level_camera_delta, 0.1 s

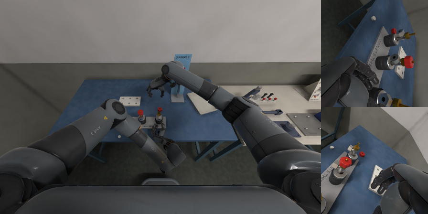R -29 512 501, 0 100 -2, -99 0 12, 55, tips 16 11 124, 27 82 125, 6 82 125, -13 40 66. L -10 605 328, 0 1 100, 73 -69 0, 39, tips 17 -19 123, 26 -75 125, 6 -75 124, -13 -40 67. Base. Head 0 52. Camera 697, 0 79 62, 100 0 0

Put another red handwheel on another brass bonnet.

R522547522501504500501t500500500i500500500m500500500r500500500 L500500500500500500499t500500500i500500500m500500500r500500500 B500500500
